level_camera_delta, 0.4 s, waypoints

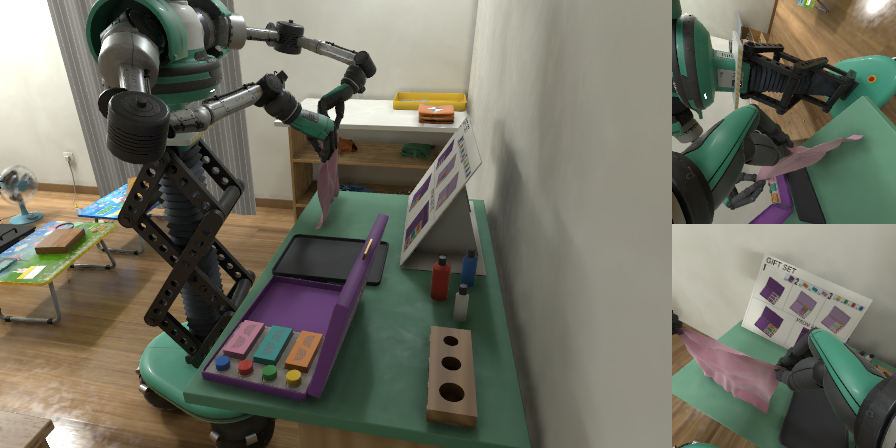R -37 343 1103, 11 93 36, 99 -8 -10, 0, tips 13 40 125, 20 49 125, 4 49 126, -13 47 122, -28 49 109. L -19 346 1310, 1 82 -57, 100 -5 -7, 0, tips 9 -42 124, 20 -47 125, 4 -53 127, -13 -47 122, -27 -49 110. Base. Camera 1358, -1 45 90, 100 2 0

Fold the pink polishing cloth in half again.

R534522492497505503501t504519493i499489496m501494497l500500500 L541522491500501499500t508483494i499508497m501509496r500500500l500500500 B500500500
